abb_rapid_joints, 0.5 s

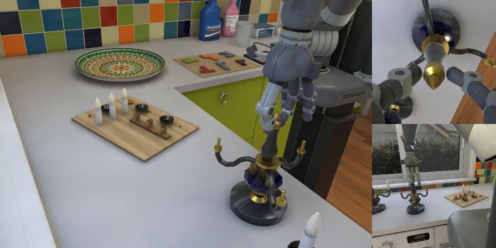R joints -71 34 -49 85 2 85 156, 534 361 258, 2 2 -100, -95 -31 -3, 31, tips 0 -28 176, 30 94 177, 0 27 178, -30 94 176. Torso joints 835. Camera 1015 836 609, -40 -76 -50, -90 44 5
MoveAbsJ [-70.5,34.2,-49.0,84.8,2.4,84.9,155.8], vmax, fine, tool0;
g_MoveTo 31.5;
Set_thumb [0.0,-28.1,175.7];
Set_index [30.3,94.3,176.5];
Set_middle [0.0,26.6,177.8];
Set_ring [-30.3,94.3,176.3];
Set_torso [835.2];

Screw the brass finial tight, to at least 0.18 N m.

MoveAbsJ [-61.2,30.4,-34.9,84.2,-4.7,83.5,108.8], vmax, fine, tool0;
g_MoveTo 35.2;
Set_thumb [0.0,-30.8,175.7];
Set_index [30.3,123.2,157.9];
Set_middle [0.0,27.6,177.8];
Set_ring [-30.3,123.1,157.7];
